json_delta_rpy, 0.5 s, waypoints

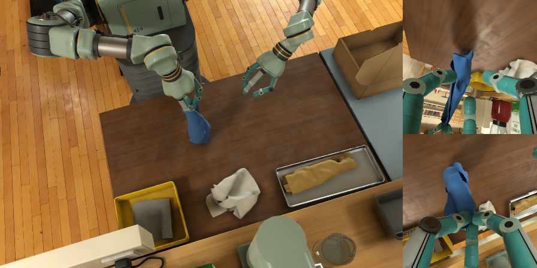R 488 63 1072, 12 23 -97, 71 66 24, 2, tips 0 -7 145, 7 7 146, -6 7 146. L 440 270 973, 19 -68 -71, 50 69 -52, 41, tips 0 28 147, 25 -14 147, -25 -14 147. Base. Camera 1003 17 1953, -42 5 -91, 27 96 -7

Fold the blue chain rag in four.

{"right": {"position": {"x": 7.1, "y": -20.9, "z": 36.2}, "rotation": {"roll": 3.7, "pitch": 2.1, "yaw": -13.9}, "grip": 0.00, "thumb": {"thumb_x": 0.0, "thumb_y": 11.4, "thumb_z": -6.6}, "index": {"index_x": -4.3, "index_y": -5.8, "index_z": -3.0}, "middle": {"middle_x": 3.8, "middle_y": -5.7, "middle_z": -3.0}}, "left": {"position": {"x": 8.5, "y": -11.4, "z": 1.8}, "rotation": {"roll": 0.6, "pitch": -15.1, "yaw": -18.6}, "thumb": {"thumb_x": 0.0, "thumb_y": 0.7, "thumb_z": -0.2}, "index": {"index_x": 0.2, "index_y": 0.1, "index_z": -0.3}, "middle": {"middle_x": -0.2, "middle_y": 0.2, "middle_z": -0.2}}, "base": {"forward": 0.0, "left": -0.5, "turn_left": 0.0}}
